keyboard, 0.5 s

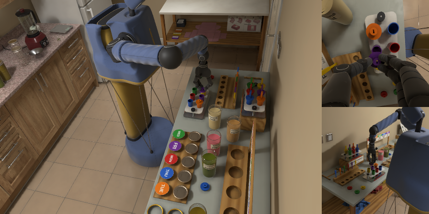R 160 1222 1491, -1 100 0, -85 -1 52, 14, tips 0 -20 176, 15 18 177, -15 17 177. Base. Camera 1397, -8 68 73, 99 11 0

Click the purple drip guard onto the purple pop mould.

> a9 f33 s14 x14
